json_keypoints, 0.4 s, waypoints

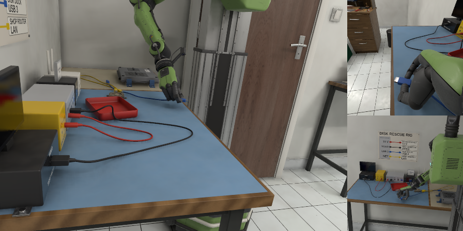R 292 -345 20, 25 45 -86, 89 -46 2, 4, tips 18 33 106, 18 60 108, 7 44 63, -10 43 56. Base. Camera 1098 -663 268, -89 32 -33, 31 95 10
{"arm": {"points": [262.6, -398.9, 123.5, 281.4, -339.4, 20.3, 302.8, -350.4, 20.6], "thumb": [17.9, 33.0, 106.0], "index": [18.1, 59.8, 107.7], "middle": [6.6, 44.3, 63.2], "ring": [-10.0, 43.1, 56.1]}, "base": [0.0, 0.0, 0.000]}

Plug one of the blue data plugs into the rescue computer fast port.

{"arm": {"points": [301.7, -368.8, 136.2, 333.4, -315.9, 32.8, 349.2, -328.1, 33.3], "thumb": [17.9, 38.8, 102.9], "index": [19.1, 52.3, 104.1], "middle": [6.6, 45.3, 62.2], "ring": [-10.0, 43.1, 56.0]}}
